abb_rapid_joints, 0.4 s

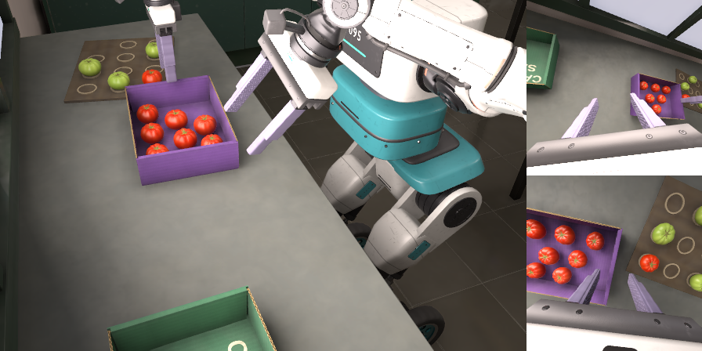R joints 120 43 -110 87 -68 93 44, 500 -256 98, -1 1 -100, -6 -100 -1, 66. L joints 142 61 -111 109 -66 73 59, 482 222 224, 46 -32 -83, 10 -91 41, 75. Torso joints 216. Base. Camera 714 852 673, -30 -71 -63, -92 39 0
T_ROB_R: MoveAbsJ [120.4,42.7,-110.3,86.5,-67.7,92.5,43.7], vmax, fine, tool0;
T_ROB_R: g_MoveTo 66.1;
T_ROB_L: MoveAbsJ [142.1,61.3,-111.3,109.1,-66.3,72.5,59.4], vmax, fine, tool0;
T_ROB_L: g_MoveTo 75.1;
Set_torso [215.7];
Set_base [0.0,0.0,0.0];

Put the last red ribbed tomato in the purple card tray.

T_ROB_R: MoveAbsJ [120.1,47.9,-113.8,77.2,-70.5,93.8,38.5], vmax, fine, tool0;
T_ROB_R: g_MoveTo 69.1;
T_ROB_L: MoveAbsJ [142.2,61.2,-111.3,109.0,-66.3,72.6,59.4], vmax, fine, tool0;
